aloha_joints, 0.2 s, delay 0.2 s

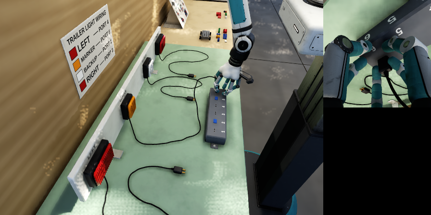R joints 19 68 136 -6 -33 -14, 302 -68 67, 16 0 -99, 99 -1 16, 38, tips 0 -27 147, 25 -8 146, 17 22 147, -17 22 147, -25 -8 146. Torso joints 987. Base. Camera 413 811 705, 16 -72 -67, -98 -22 0
[0.331, 1.187, 2.376, -0.099, -0.578, -0.238, 0.24, 0.000, -0.027, 0.147, 0.025, -0.008, 0.146, 0.017, 0.022, 0.147, -0.017, 0.022, 0.147, -0.025, -0.008, 0.146, 0.987, 0.000, 0.000, 0.000]

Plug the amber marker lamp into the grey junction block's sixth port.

[0.335, 1.202, 2.375, -0.097, -0.590, -0.243, 0.23, 0.000, -0.033, 0.146, 0.031, -0.010, 0.146, -0.007, 0.024, 0.136, 0.009, 0.022, 0.134, -0.031, -0.010, 0.146, 0.987, 0.000, 0.000, 0.000]
